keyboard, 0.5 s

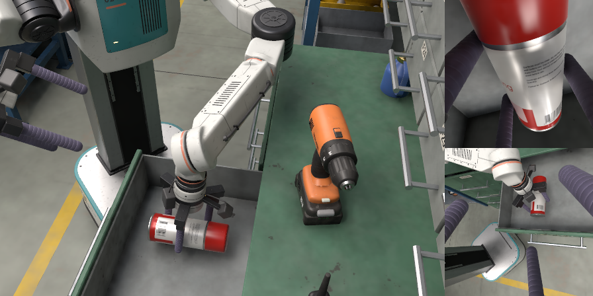R -249 501 539, 75 63 19, 41 -22 -88, 116. L -85 877 593, -13 99 -9, -18 -12 -98, 92. Camera 919, 0 71 70, 100 0 0

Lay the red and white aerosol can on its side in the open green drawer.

R> w1 L> f23 x15
